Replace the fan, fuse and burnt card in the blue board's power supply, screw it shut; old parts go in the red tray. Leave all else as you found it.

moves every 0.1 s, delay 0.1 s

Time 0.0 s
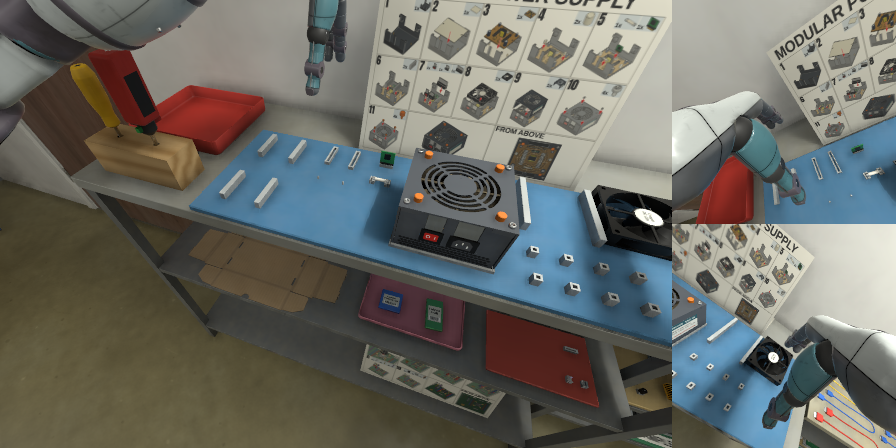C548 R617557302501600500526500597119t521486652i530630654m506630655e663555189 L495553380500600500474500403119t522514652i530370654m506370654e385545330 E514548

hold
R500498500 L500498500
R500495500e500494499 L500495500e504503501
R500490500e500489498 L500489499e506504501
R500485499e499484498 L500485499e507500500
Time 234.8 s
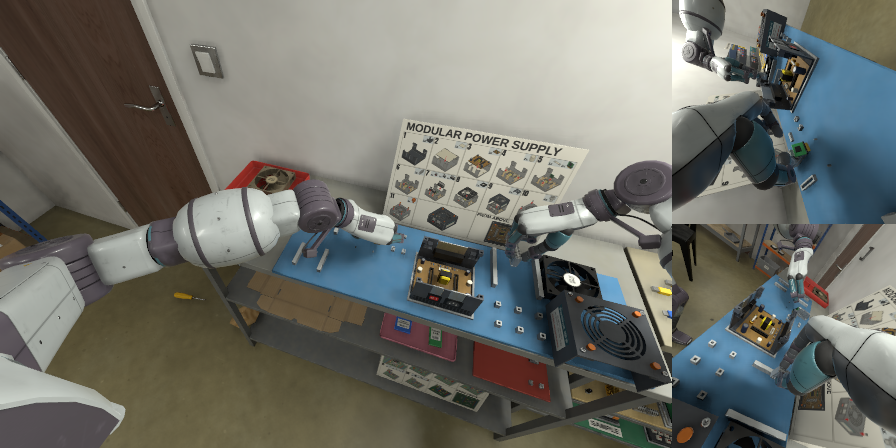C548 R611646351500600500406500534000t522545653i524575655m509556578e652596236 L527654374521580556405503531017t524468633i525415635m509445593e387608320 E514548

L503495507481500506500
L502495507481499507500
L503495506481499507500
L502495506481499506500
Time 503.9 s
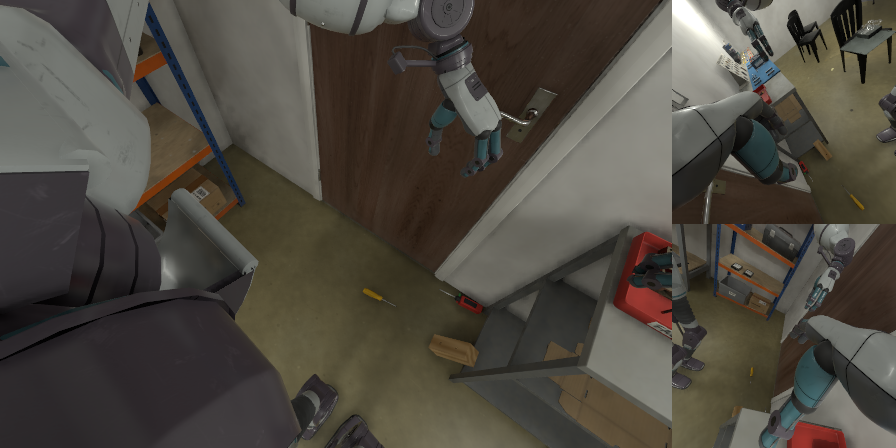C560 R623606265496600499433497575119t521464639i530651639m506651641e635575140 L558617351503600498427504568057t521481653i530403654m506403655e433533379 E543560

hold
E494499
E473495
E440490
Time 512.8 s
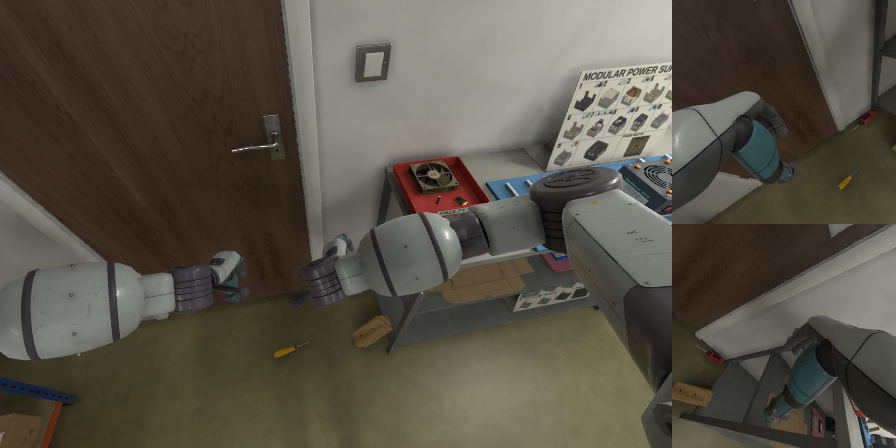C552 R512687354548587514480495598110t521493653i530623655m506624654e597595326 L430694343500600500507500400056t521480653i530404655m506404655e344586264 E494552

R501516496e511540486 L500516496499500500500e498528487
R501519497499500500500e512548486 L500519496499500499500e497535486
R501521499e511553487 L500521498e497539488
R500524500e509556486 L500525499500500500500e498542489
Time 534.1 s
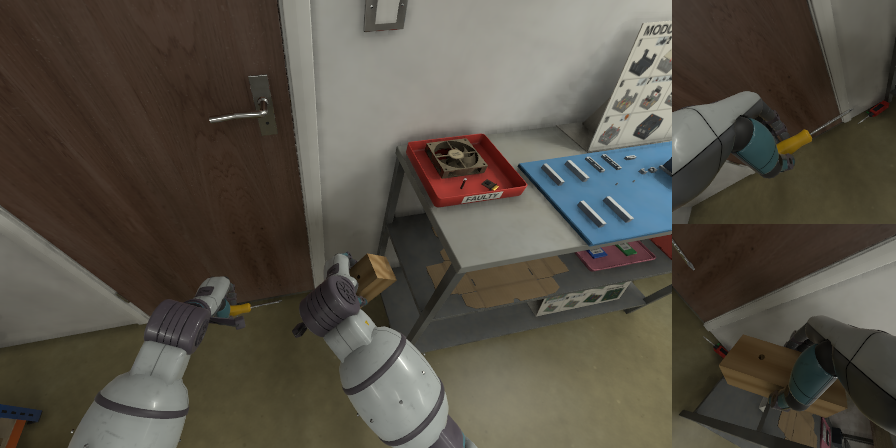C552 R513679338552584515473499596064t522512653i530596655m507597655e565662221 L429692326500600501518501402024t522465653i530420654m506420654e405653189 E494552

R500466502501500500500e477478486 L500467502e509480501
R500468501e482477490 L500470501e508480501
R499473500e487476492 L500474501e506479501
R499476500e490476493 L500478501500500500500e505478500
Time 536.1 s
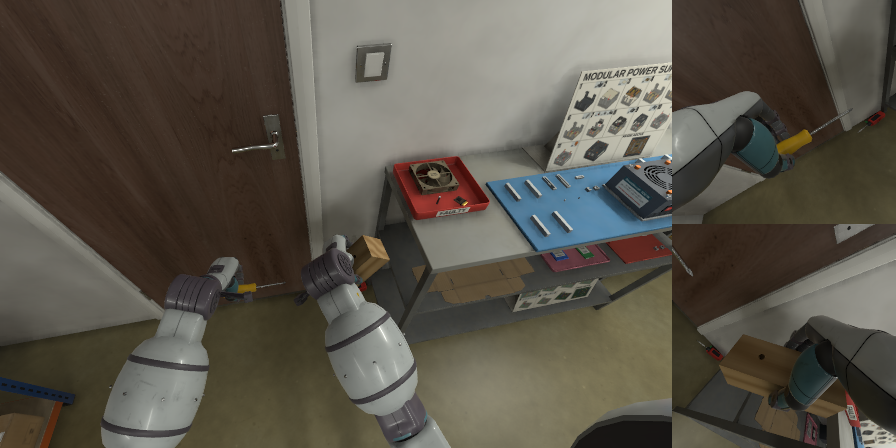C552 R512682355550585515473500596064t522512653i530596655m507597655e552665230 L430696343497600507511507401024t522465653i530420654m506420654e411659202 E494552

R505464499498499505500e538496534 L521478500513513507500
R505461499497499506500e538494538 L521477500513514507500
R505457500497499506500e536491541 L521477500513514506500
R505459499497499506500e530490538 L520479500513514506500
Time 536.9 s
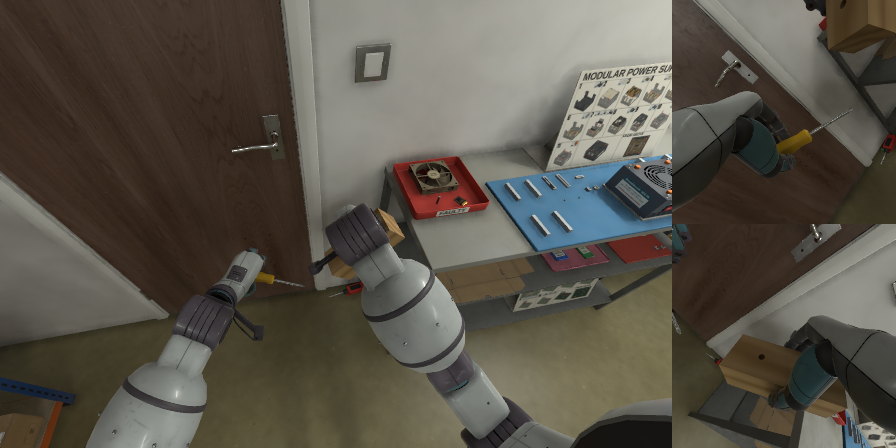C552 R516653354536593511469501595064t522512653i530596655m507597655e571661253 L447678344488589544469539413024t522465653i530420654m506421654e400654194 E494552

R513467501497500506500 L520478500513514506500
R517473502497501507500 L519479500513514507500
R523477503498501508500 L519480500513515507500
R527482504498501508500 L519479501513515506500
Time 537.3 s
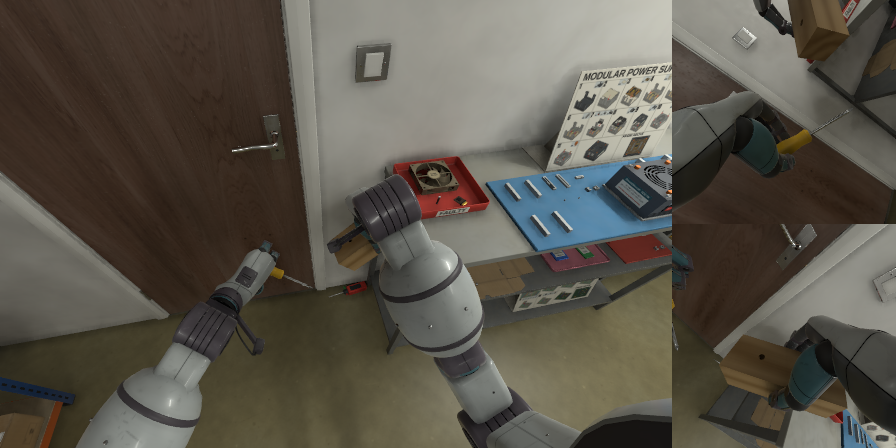C552 R523642354526596507469501595064t522512653i530596655m507597655e571660256 L455669345490578562448549430024t522465653i530420654m506421654e391650194 E494552

R530486505498501508500 L519479501513514506500
R532490506498502508500 L520479501513514506500
R536493507498502509500 L519479501513514507500t500472491i499516495m501513494
R538496507498502509500 L518479501513514507500
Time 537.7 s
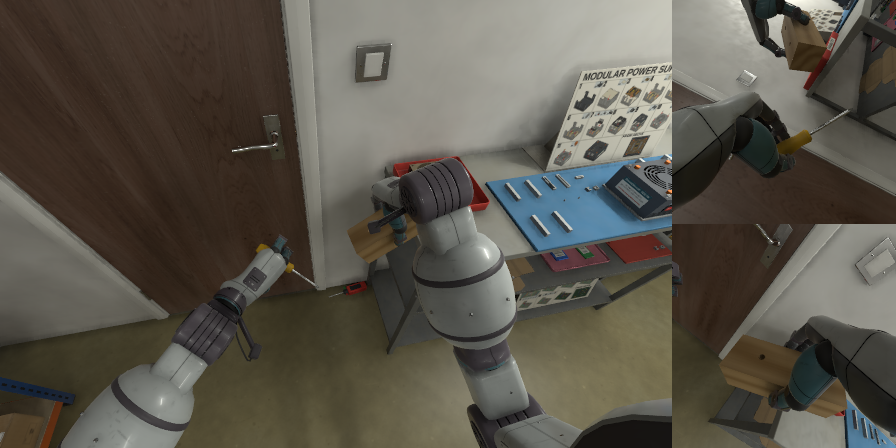C552 R535638356514599504471500596064t522512653i530596655m507597655e575660255 L463660346497564577432555452024t522465653i530421654m506421654e382645199 E494552

R540498508497502509500 L518479501513515506500
R540499508497503509500 L519480501513515506500
R540499508498503510500 L518480502513514507500
R539499507498503510500 L518480502513514507500
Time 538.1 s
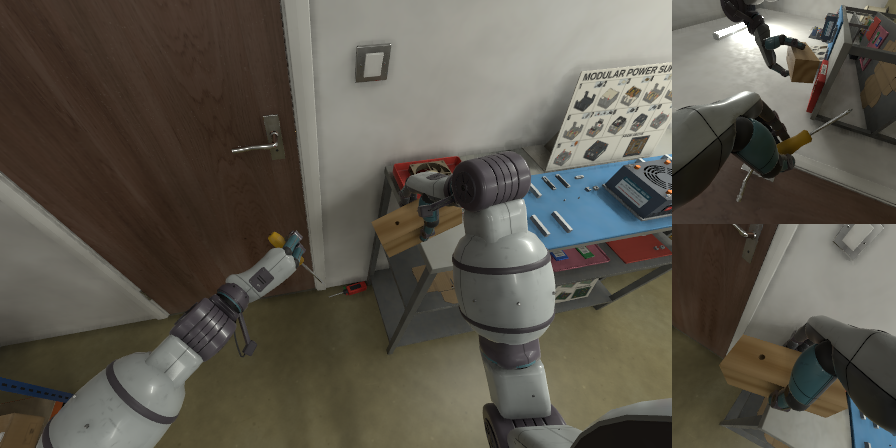C552 R551639359500600500474500597064t522512653i530596655m507597655e580659252 L472651346508549587419554477024t522466653i529421654m506421653e372639207 E494552

R540499507498502509500 L518478502513515507500
R540499508498502509500 L518478502512515507500
R540500508498502509500 L518479503512514507500
R540500508498503509500 L518480503512514506500
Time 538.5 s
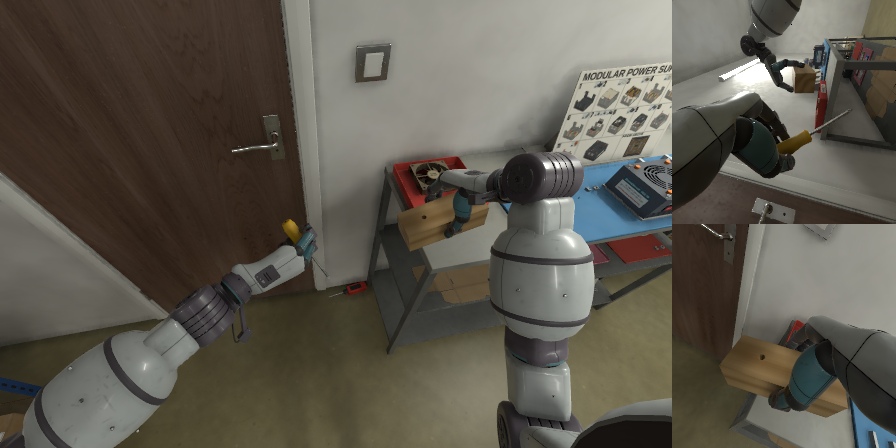C552 R567639362486599497477499597064t522512653i530596655m507597655e585658252 L480642347521535591412547503024t522466653i529421654m506421653e362631221 E494552

R539500507498503509500t503532495i499480496e507497504 L518479503513515506500
R538502507498502509500e506497505 L518479503513515507500
R535505507498502508500 L518479503513515507500
R533508507498502507500 L518479503512514507500
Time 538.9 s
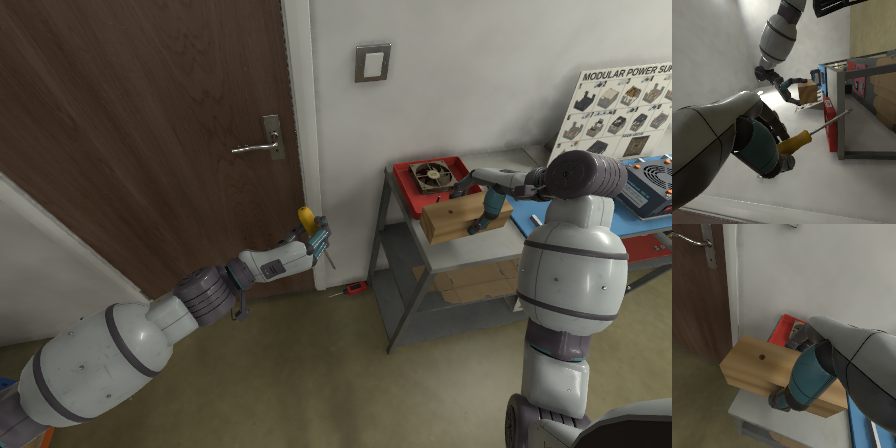C552 R582641365473596495480499598064t522512653i530596655m507597655e588657253 L488633348537520591411536529024t522466653i529421654m506421653e356622237 E494552

R528512506499502505500 L518478504512514507500
R523515504499501503500 L518478504512515507500
R516517503499500502500 L518478504513515507500
R513516503500500501500 L518478504513515507500
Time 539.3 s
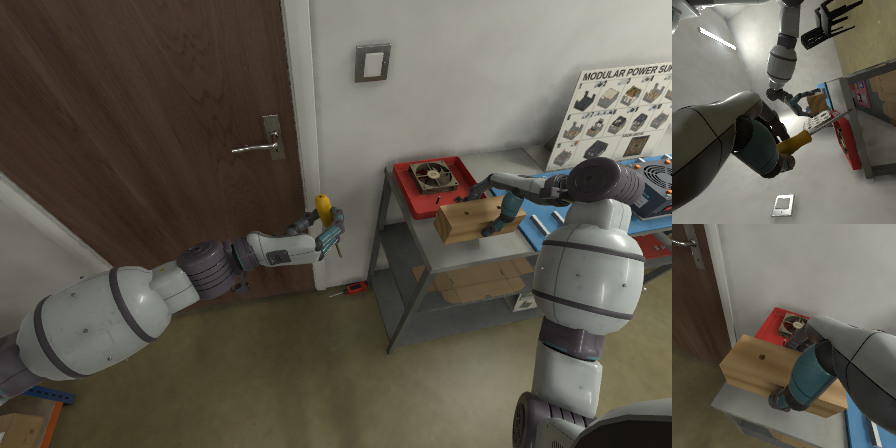C552 R591647367467594494481500598064t522512653i529596655m507597655e590656253 L496624349553509584416520551024t522466653i529421654m506421653e352610253 E494552

R509515502 L518479504512514507500
R507512501e496503496 L516480504511512507500
R504508500e495502498 L514483503509510506500
Re498501499 L510487502506508504500
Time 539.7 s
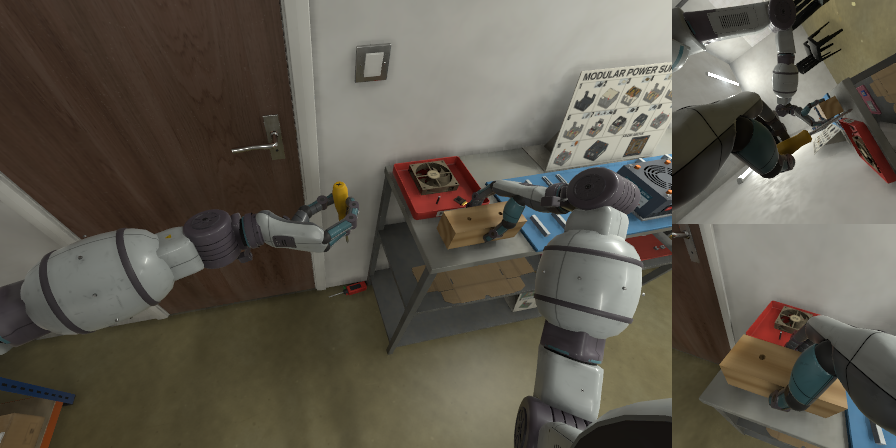C552 R594653368466594494481499598064t522512653i529596655m507597655e589657251 L503617350566501575425503566024t522466653i529421654m506421653e352600267 E494552

L505492501503505502500
hold
R500497500500500501500
R500497500 L500499500
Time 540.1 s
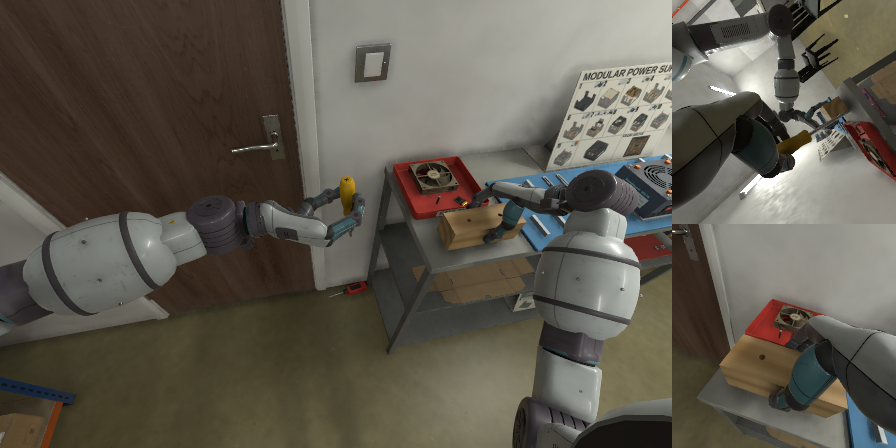C552 R594653368466594494481499598064t522512653i529596655m507597655e590657251 L505615350570500572428500570024t522466653i529421654m506421653e353597271 E494552

hold
hold
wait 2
R499497499 L500499499
hold
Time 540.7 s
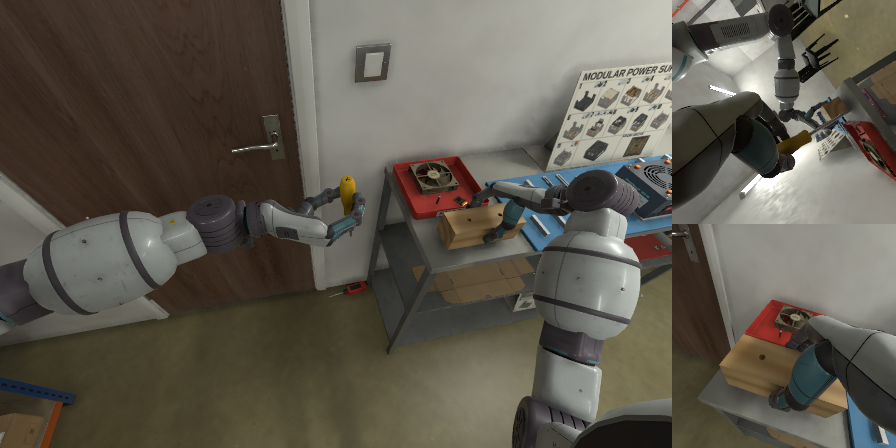C552 R594653368466594494481499598064t522512653i529596655m507597655e589657251 L505615350569500572428500569024t522466653i529421654m506421653e353597271 E494552

L500499499
hold
hold
R501504500
R501509500
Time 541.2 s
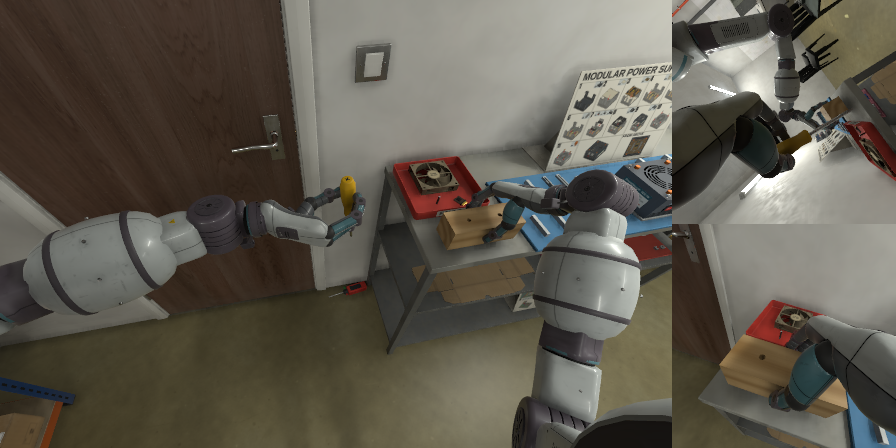C552 R594654368466594494481499598064t522512653i529596655m507597655e589657251 L505614350569500572428500569024t522466653i529421654m506421653e353597271 E494552

R500512499 Lt499471490
R500510500
R500506500
hold
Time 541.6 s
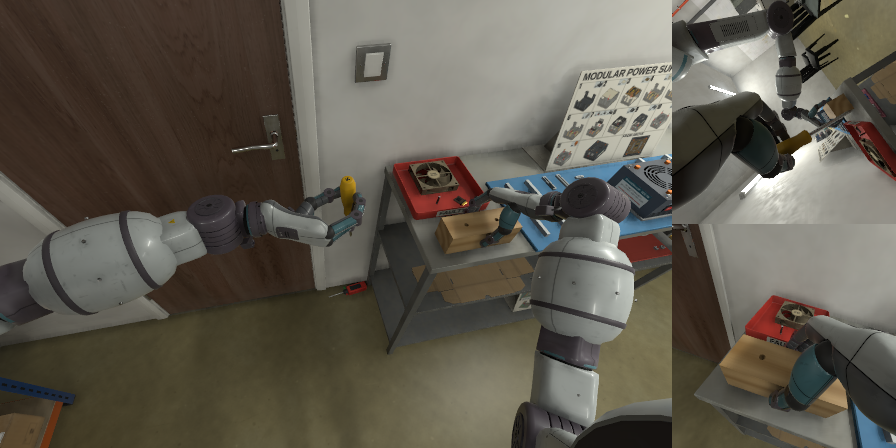C552 R594659368466594494481499598064t522512653i529596655m507597655e589657249 L505615350569501572428500569024t522466653i529421654m506421653e353597271 E494552

hold
hold
R500500499
R500502499
R500503500
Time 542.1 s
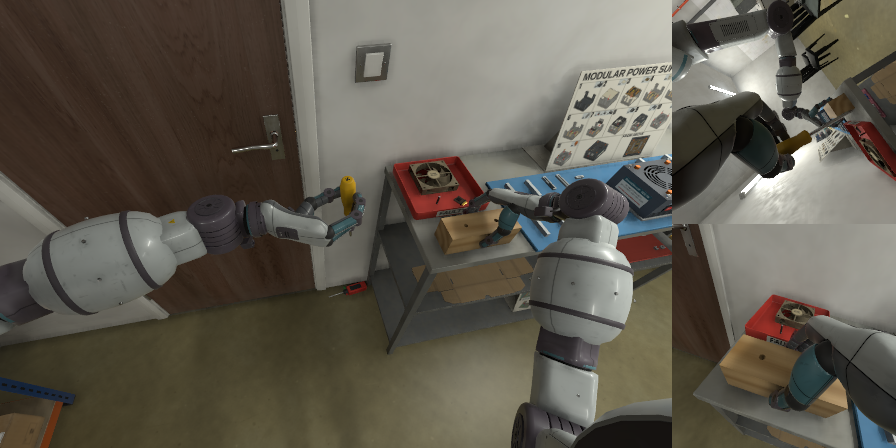C552 R594659368466594494481499598064t522512653i529596655m507597655e588657249 L505615350569500572428500569024t522466653i529421654m506421653e353597271 E494552

R500502500
R500503500
R500498500
hold
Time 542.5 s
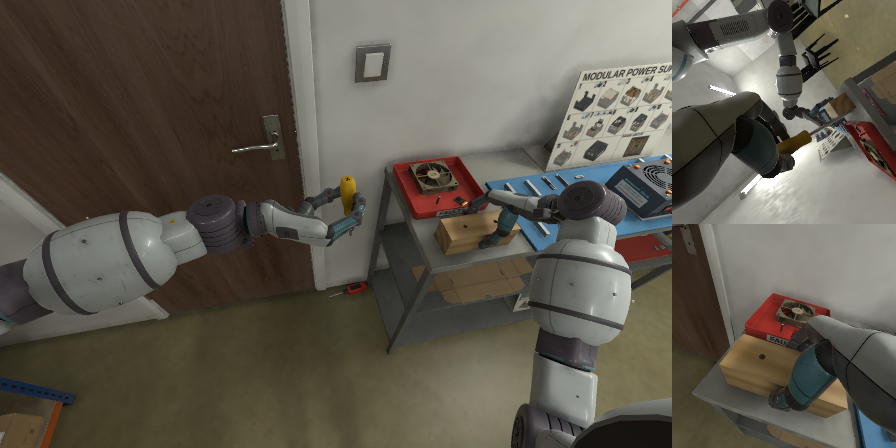C552 R594660368466594494481499598064t522512653i530596655m507597655e589657249 L505615350569500572428500569024t522466653i529421654m506421653e353598271 E494552

hold
hold
hold
hold
R500499499
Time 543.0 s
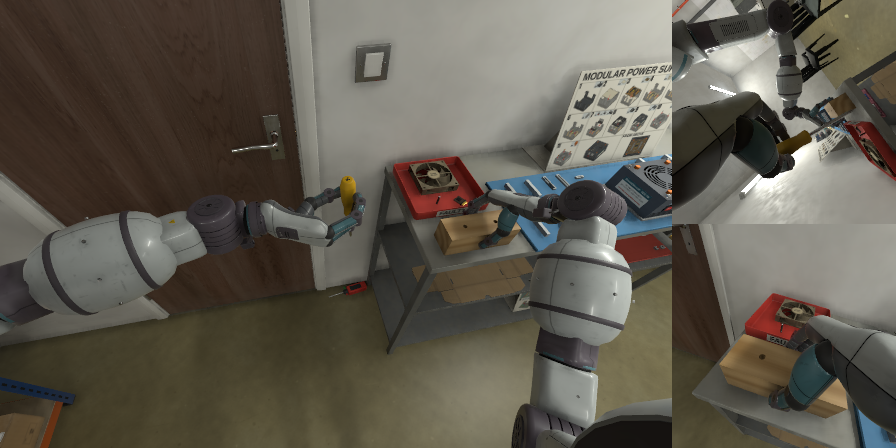C552 R594660368466594494481499598064t522512653i529596655m507597655e589657249 L505615350569500572428500569024t522466653i529421654m506421653e353597271 E494552

R499502499t502524498i500485498m500491498
R499502500500501499500t500508500i500495500m500497500
Rt500499500i500501500m500501500
hold
Ri500501500m500501500
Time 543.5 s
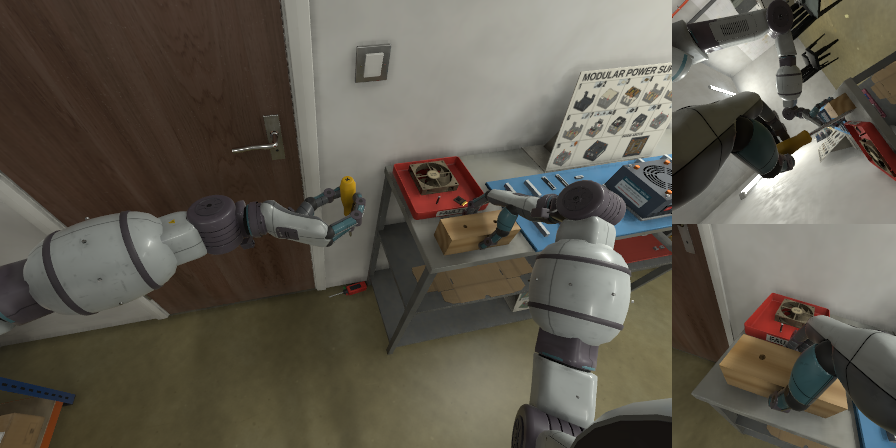C552 R594661368466594494482500598068t522510653i530598655m507598655e588658249 L505615350569500572428500569024t522466653i529421654m506421653e353597271 E494552

Rt501500500i500501500m500501500
Rt500498500i500503500m500503500
Rt500495500i500509500m500508500
Rt499492500i500511500m500510500
Ri500510500m500510500
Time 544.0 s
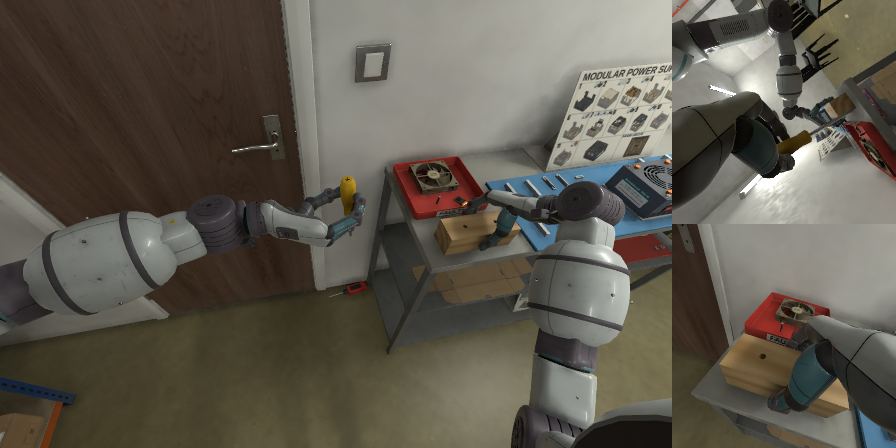C552 R594661368466594494482500598077t522507653i530604655m507604655e588658248 L505615350569500572428500569024t522466653i529421654m506421653e353597271 E494552

Rt499497500m499506500
Rt500501500
R501498500
R504488501
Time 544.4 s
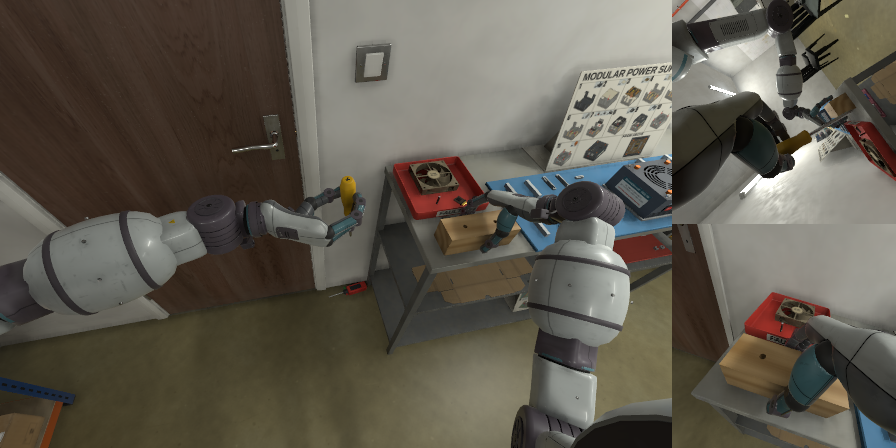C552 R594661368466594494482500598089t521502653i530612655m506612655e588658248 L505615350569500572428500569024t522466653i529421654m506421653e353597271 E494552

R508476502
R513463503501499500500
R517458500500498500500e519488520
R524463492500494500500
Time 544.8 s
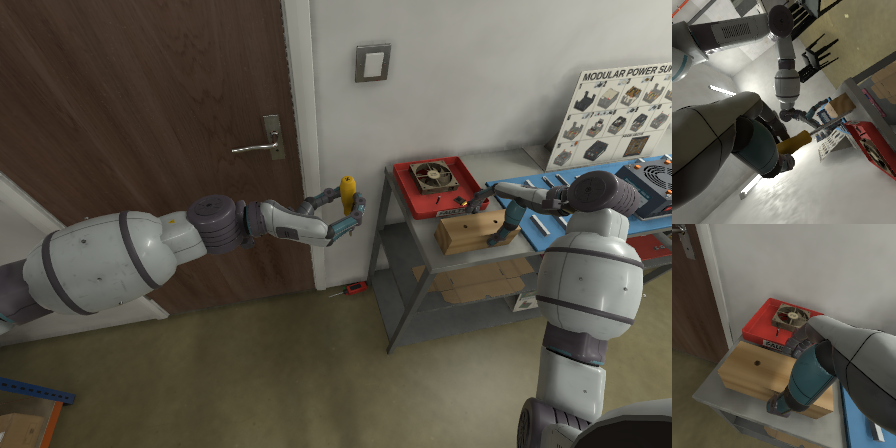C552 R597652369467594495482499598088t522503653i530612655m506612655e592656252 L505614350569500572428500569024t522466653i529421654m506421653e353597271 E494552

R530472482500490500500e539483499 L502499500
R536482473499486500500e561475478 L514498502
R538486467499484501500e566470470 L529496503500500501500
R537491468499485501500e560468469 L545495505
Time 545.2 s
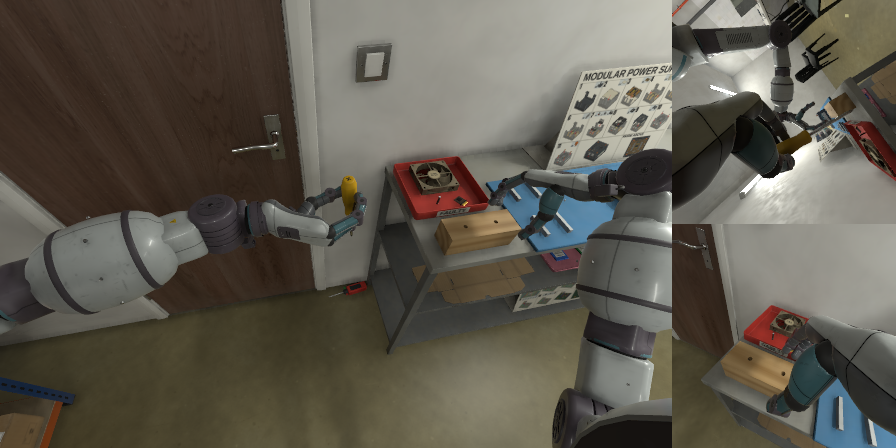C552 R611639360469594489467500594088t522503653i530612655m506612655e616645248 L508614351570500572428500570024t522466653i529421654m506421653e357598276 E494552

R532493472500487501500e552468470 L553494507500500502500
R524494479499489501500e543470475 L557493508500500502500
R517495485499492501500e527480485 L557493509500500502500
R509498492e511491494 L557494508499500502500
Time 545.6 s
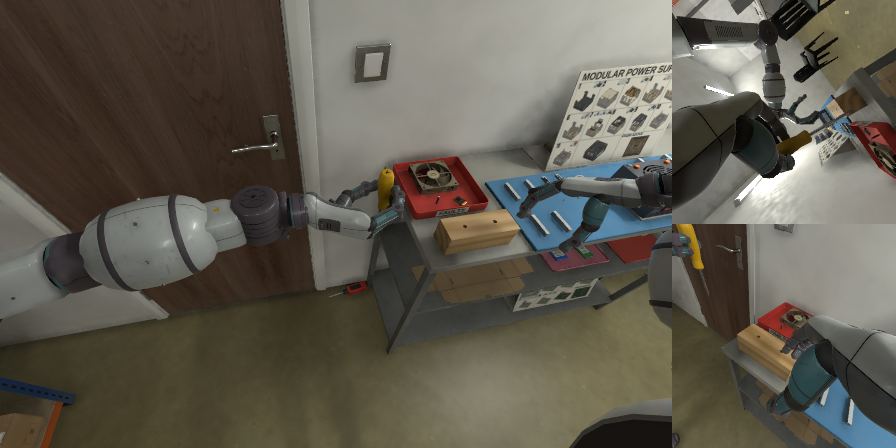C552 R622636349471594483451500587088t522503653i530612655m506612655e632634239 L529612354570502572428498570024t522466653i529421654m506421653e370596295 E494552

L556494507499500502500
L556493508500500502500
R500501500500500500500 L557496508500500502500
L557498510
